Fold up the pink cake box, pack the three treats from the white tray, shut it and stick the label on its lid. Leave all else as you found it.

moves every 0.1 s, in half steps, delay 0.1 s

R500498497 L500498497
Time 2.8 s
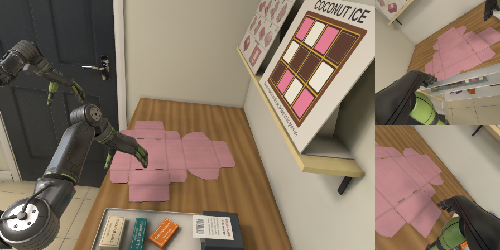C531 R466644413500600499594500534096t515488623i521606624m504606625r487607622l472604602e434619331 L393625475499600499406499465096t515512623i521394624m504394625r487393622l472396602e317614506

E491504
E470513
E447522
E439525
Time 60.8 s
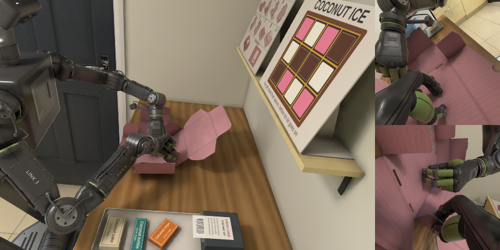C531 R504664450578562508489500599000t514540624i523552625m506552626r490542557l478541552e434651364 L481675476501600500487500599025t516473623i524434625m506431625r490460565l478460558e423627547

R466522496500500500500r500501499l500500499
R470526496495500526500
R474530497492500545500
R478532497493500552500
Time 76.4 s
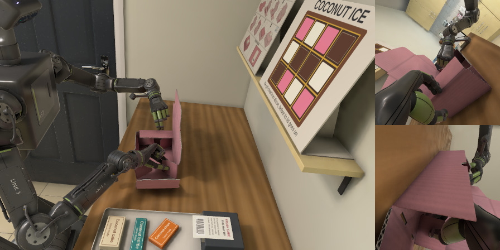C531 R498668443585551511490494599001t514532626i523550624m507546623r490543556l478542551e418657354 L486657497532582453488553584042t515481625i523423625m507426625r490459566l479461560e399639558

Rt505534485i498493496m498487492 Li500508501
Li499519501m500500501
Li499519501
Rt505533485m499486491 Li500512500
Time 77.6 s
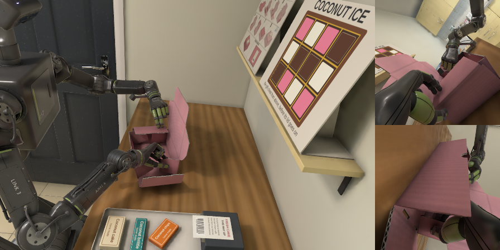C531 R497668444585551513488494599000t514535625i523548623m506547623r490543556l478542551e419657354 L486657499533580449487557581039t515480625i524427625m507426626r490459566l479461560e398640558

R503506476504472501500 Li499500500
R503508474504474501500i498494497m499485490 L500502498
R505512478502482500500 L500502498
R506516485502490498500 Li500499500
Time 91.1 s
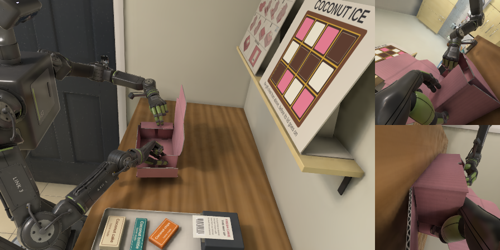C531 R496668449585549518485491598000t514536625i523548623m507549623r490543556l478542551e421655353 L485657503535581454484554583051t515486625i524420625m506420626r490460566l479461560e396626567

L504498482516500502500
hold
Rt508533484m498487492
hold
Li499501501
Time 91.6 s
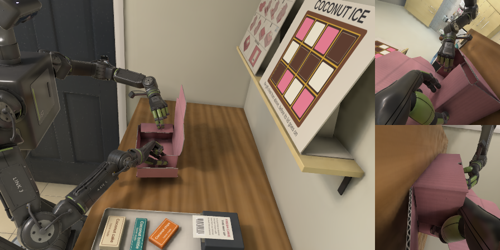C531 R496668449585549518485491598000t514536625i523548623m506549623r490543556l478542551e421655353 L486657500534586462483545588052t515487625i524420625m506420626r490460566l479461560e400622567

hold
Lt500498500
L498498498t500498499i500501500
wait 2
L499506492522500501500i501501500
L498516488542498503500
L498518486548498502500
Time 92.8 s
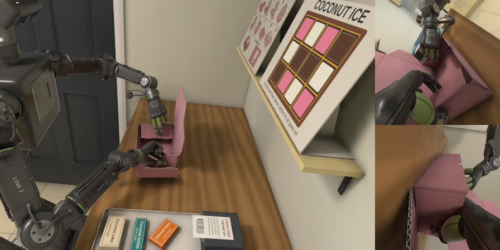C531 R496668448585549518485491598000t514536625i523548623m506549623r490543556l478542551e421655353 L486662498533594496482511598051t515486624i524421626m506420626r490460566l479461560e407615566

hold
hold
L498506498513508494500t500495500m500506500
L498514500524514487500
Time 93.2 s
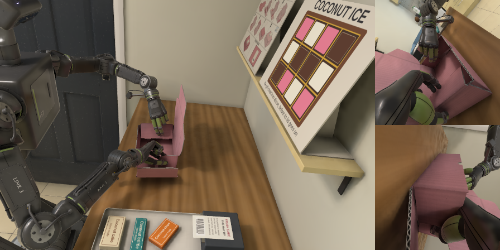C531 R496668449585549518485491598000t514536625i523548623m506549623r490543556l478542551e421655353 L486662498533594497482510598051t515486625i524421626m506420626r490460566l479461560e407614566

L496512501518510484500t500495500m500506500
Rt509533484m498486491 L496510503508504483500t500501500m500506500
L495508505502500482500m500506500
L496506503503500480500t500497499i500502499m500501499
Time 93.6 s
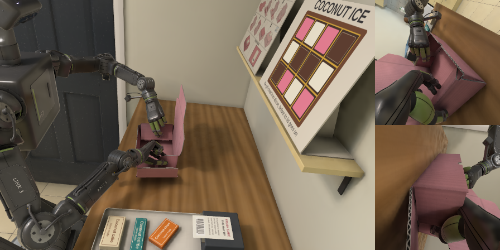C531 R496668448585549518485491598000t515536625i523548623m506549623r490543556l478542551e421655353 L485664499543590505489500599043t515482625i524421626m506427626r490460566l479461560e406614566

L495504505503500480500t500491499i499504500m500502499r500500498l500499498
L498502504502500482500r500500497l500500497
L498502504502500484500t500494499i500505500m500503499r500500497
L496502503502500486500t501494499i500506499m500505499r500500497l500500497
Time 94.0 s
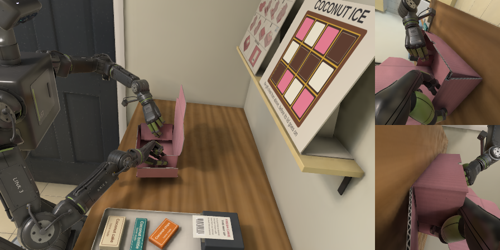C531 R496668449585549518485491598000t515536625i523548623m507549623r490543556l478542551e421655353 L485665500555583507489499599038t515478624i523422626m506429625r490460564l479461558e402615568

L498500504499500490500t501493499i500507499m500505499r500500497
L498500504501500494500t501493499i499507499m500505499r500500497l501499498
L498500504501500496500t501492499i499507499m500505499r500500497l501499498
L498500504m500505499l500499498
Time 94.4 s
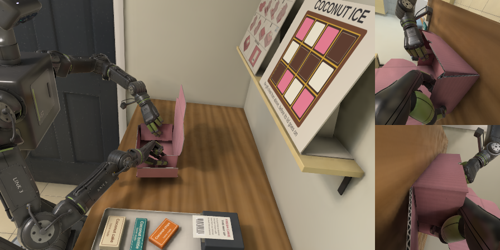C531 R496668449585549518485491598000t515536625i523548623m507549623r490543556l478542551e421655353 L485666501561579507489500599029t515474623i524426625m506433624r490460561l479461555e399615569

Lt500493499i500505499r500499497l500500498
L498500502t500497500i500504500l500499498
Lm500504499
Li500504500m500505499r499499499
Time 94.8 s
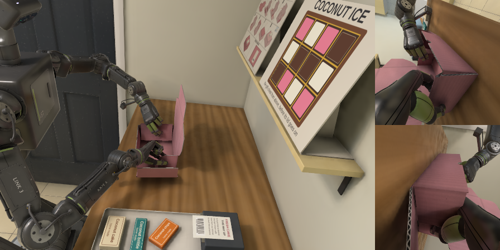C531 R496668449585549518485491598000t515536625i523548623m507549623r490543556l478542551e421655353 L485666502562578507489500599024t515471623i523429625m506434625r490459557l479460552e398615570

Lt501496499i500505499l500499499
Lt501494499m500505499r499499499
Lt501493498i500505499m500506498r500498499
hold
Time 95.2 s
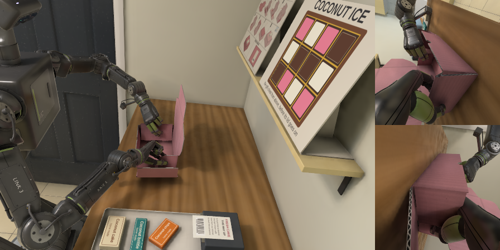C531 R496668449585549518485491598000t515536625i523548623m507549623r490543556l478542551e421655353 L485666502562578507489500599023t515471624i524430625m506435625r490458556l478458551e398615570

L499502504t502484495i499510498m500510496r500500501l500501501
L499506510t503482494i499511497m499511495
L498512512t503480494i498512497m499514495r500501502l501501502
L497516508t504482494i498513497m499515494
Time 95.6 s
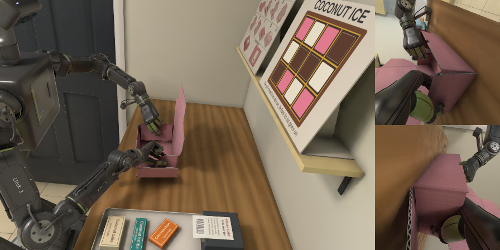C531 R496668448585549518485491598000t515536625i523548623m507549623r490543556l478542551e421655353 L485666503562578507489500599018t514467623i524432625m506436625r490458557l478459552e398615570

L499522506t505482494i498513496m500515494
L499528504i499513496m500515493
L498528502t506481493i499511497m499515494
L498530502t506480492i499508498
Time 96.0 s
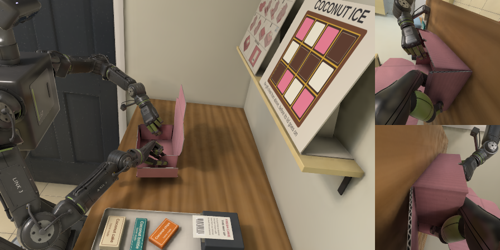C531 R496668448585549518485491598000t515536625i523548623m507549623r490543556l478542551e421655353 L485668503563578507489500599008t513463622i523439623m506441623r490458558l479459553e397616570

L498536502t505477490i499507498m499510496
L498540502t506476490i499506498m500511496
L496542501t506475489i499507498m500511495r500501500l500500499
L496544501t506474488i499507497
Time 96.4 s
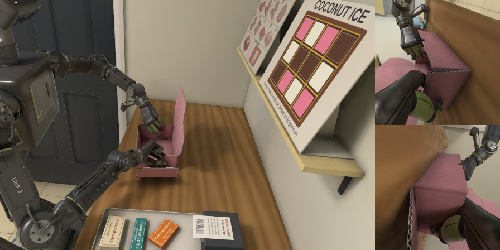C531 R496668448586549518485491598000t515536625i523548623m507549623r490543556l478542551e421655354 L485669504564577507488500599004t513462621i522443623m505444623r490457557l479459553e397616570

Lt506473488m500512494
Lt507472487i499508497r500501500
Lt507471486r500501499l500499500
Li499509496m499513493l500499499
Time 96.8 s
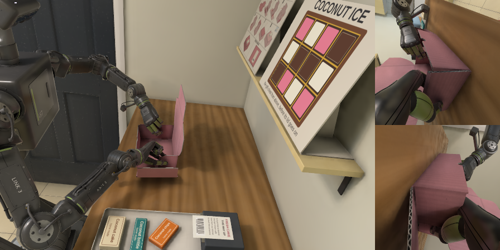C531 R496668448586549518485491598000t515536625i523548623m507549623r490543556l478542551e421655354 L485669504563577507488500599003t512462622i522444623m507444623r489456557l478459552e397617570

Lt507470485
L496544501t506474488i499506497m498511494
L496546501t505479492i499504499m497508497
L496548501t505482493i500502499m498507497
Rt510533485m498485491 Lt505485495i500501500m500506498
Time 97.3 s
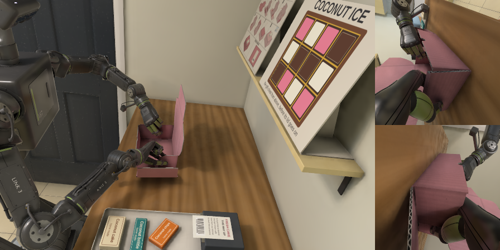C531 R496668448586549518485491598000t515536625i523548623m507549623r490543556l478542551e421655354 L485669503564577508488500599003t512462622i522444622m506444623r489456557l478458551e397617570

L496550501t504486496i501500500m500505498
Lt504487496i500499500
Lt504487496m499503499r501501500
Lt504487496
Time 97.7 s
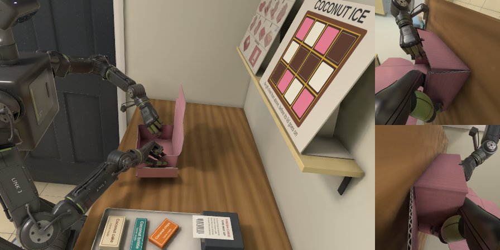C531 R496668448586549518485491598000t515536625i523548623m506549623r490543556l478542551e421655354 L485669503564577508488500599005t513465623i523443623m506445622r489456556l478458551e398617569

Lt504488497i500499501
Lm500502500
Lt504489497i500499501
Lt503491497i500498500m500501500
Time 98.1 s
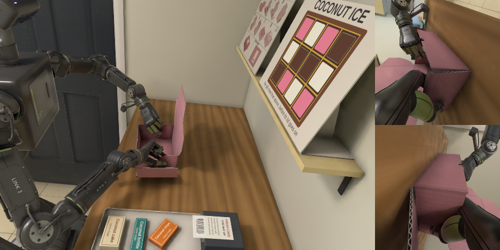C531 R496668448586549518485491598000t515536625i523548623m506549623r490543556l478542551e421655354 L486669503564577508488500599007t513465623i523442623m505445623r490456555l478458551e398617569

L493550505t503492498i500498500m501500500
Lt503493498i500498500
L493552505t503493498m500499500
Rm498484490 Lt503493498
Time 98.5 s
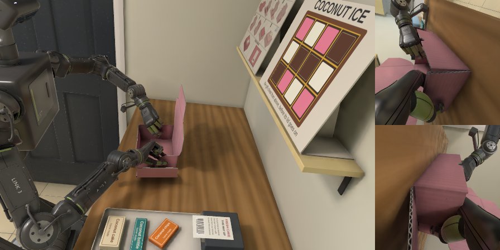C531 R496668448586549518485491598000t515536625i523548623m506549623r490543556l478542551e421655354 L486669503564577508488500599009t513466623i523440624m506445623r490456555l478458551e398617569

Lt502493499i500499501r500500501
Lt502493499
hold
Lt502493498
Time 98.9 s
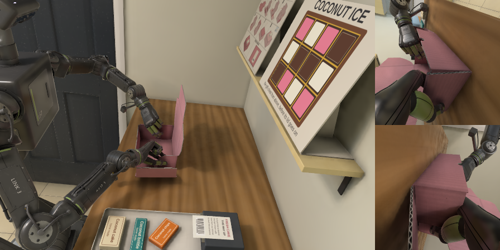C531 R495668448586548518485491598000t515536625i523548623m506548623r490543556l478542551e421656354 L486670503564577508488500599011t513467624i523438624m506444623r489456554l478458551e398617569

Lm500499501
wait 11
Li500499500
hold
hold
hold
hold
hold
hold
Lt502493499
hold
hold
Lt502493498
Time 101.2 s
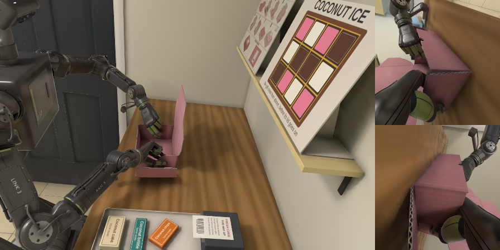C531 R495668448586548518485491598000t515536625i523548623m507548623r490543556l478542551e421656354 L486670503564577508488500599012t513468624i523437625m506443624r489457554l478458551e398617569

hold
hold
hold
hold
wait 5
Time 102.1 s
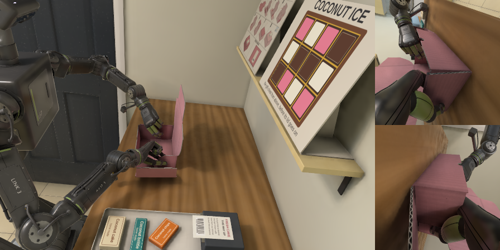C531 R495668448586549518485491598000t515536625i523548622m507548623r490543556l478542551e421656354 L486670503564577508488500599012t513468624i523437625m506443624r489457554l478458551e398617569

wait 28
Ri497491495m497484489
hold
hold
hold
hold
hold
hold
hold
hold
R504512501t506521493i498495498m498490495 L493542509t502491497i500501499m500501499e498502500
R504510501t501504499i500499500m500498499 L491536507t503484495i500505499m500504498r501501502l501500501
R504506501t500498500i500502500m500502500 L491530507t504481493i500506498m500506497
R504504501t500497500i501504500m500504500 L491524507t504480494i500506499m500506498
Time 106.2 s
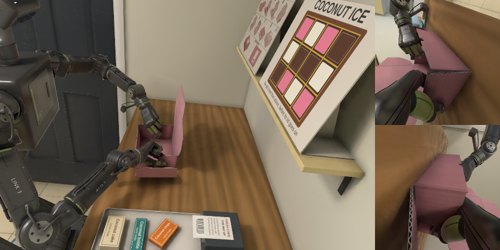C531 R495668448586549518485491598000t515534625i523548623m508549623r490543556l478542551e421655354 L485670503563577508488499599009t513467623i523440624m506445623r489457555l478458551e398616569

R504502501t500494499i501509500m501510500r500499501l500499501 L491518505498502504500t504481493r500500501
R502498500t500482498i501523502m500522501r500500503 L492512503t504481494i500502500m499506498
R502494500500500500500t500478498i501523502m500525502r500498506l501498505 L492512503t504480493i499503499m499507497l500500499
R500484498499500504500t500486500i500519502m498519502r500499503l501499504 Lm500508497
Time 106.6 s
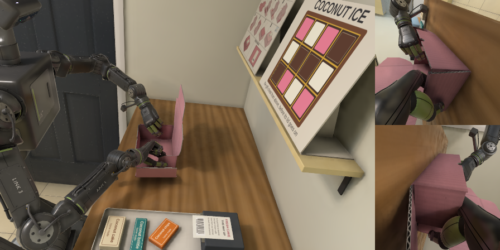C531 R496667448586548518485491598029t515522624i524565624m508566624r490543558l478541552e421655353 L485669503562578508489499599005t513465624i523444623m506445624r490456556l478458552e398616570

R499462494497500520500t500496500r500497504 Lt504480493
R498440488495500540500r500499505l500500502 Li500504499
R494428481493500552500i500502500
R495424477493500556500r500500502l500500502
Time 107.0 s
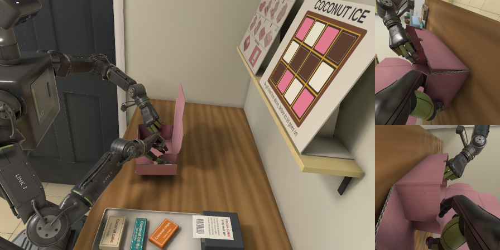C531 R495659446574565516487490599050t515513624i524578625m506579625r490540564l478539556e428649352 L485669504562578507489500599005t513464624i523444623m507445624r490456555l478458551e398616570

R496430467493500552500r500500501
R496438455496502546500l500500502
R496448437499504536500
R500460423500506528500
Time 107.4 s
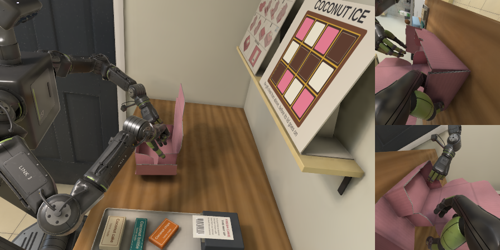C531 R493645438547587513492490599051t515514624i524580625m506579625r490540566l478539558e439635351 L485669504563578507489500599004t513464624i523444623m507445624r490456555l478458551e397616570

R501476413504506519500l501500501
R503488410507504507500
R503504412508502499500
R504516418511502495500
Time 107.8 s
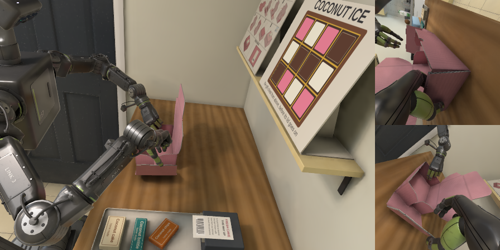C531 R494641419538591515497486599051t515514624i524580625m506579625r490540566l479539559e434630341 L485669504563578507489500599004t513464624i523444623m507445624r490456555l478458551e397616570

R504530438515500496500
R503542458518500498500
R503556480522500503500
R501560494523500507500
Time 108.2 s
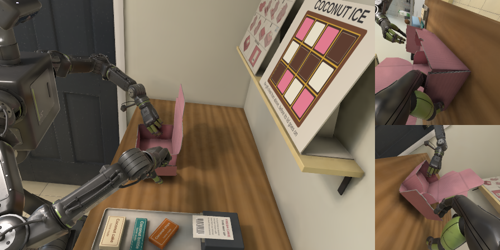C531 R495649408539588525497474596051t515514624i524580625m506579625r490540566l479539560e422632332 L485669503563578507489500599004t513465624i523445623m507445624r490456555l478458551e397616570

R500540500515500506500
R500512502
hold
hold
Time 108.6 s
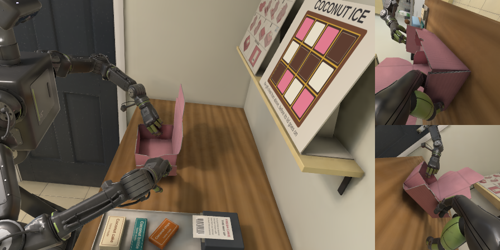C531 R495656408537587534498465594051t515514624i524580625m506579625r490540566l479539560e418637332 L485669503563578507489500599004t513465624i523445623m507445624r490456555l478458551e397616570

Li499503499m499509496
hold
R498498502
R496498501
hold
R498498502
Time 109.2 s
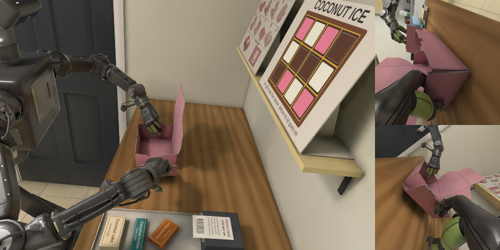C531 R495656408537587533497465594051t515514624i524580625m506579625r490540566l479539560e418637332 L485669503563578507489500599004t513465624i522444623m507446624r490456555l478458551e397616570

hold
hold
R494504515504498502500
R490506531507496505500 L494512497
R489500541511496507500
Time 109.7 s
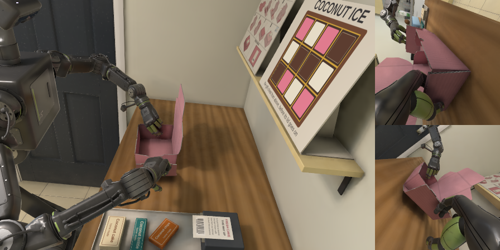C531 R494656410535587535497463593051t515514624i524580625m506579625r490540566l479539560e419637333 L485669503563578507489500599004t513465624i522445623m507446624r490456555l478458551e397616570

R492486545515496508500
R494478548515496508500
R493476552515496508500
R495480556515498508500 Lt505479492i500502499
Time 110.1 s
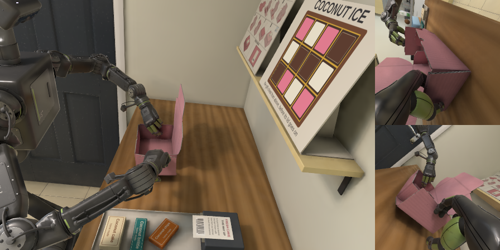C531 R492654420529585545497454589051t515514624i524579625m506579625r490540566l479539560e421641337 L485669503562578507489500599004t513465624i522445623m507446624r490456555l478458551e398616570

R495484558515498506500
R492490560514498504500
R492496560512498502500
R492504560512500502500
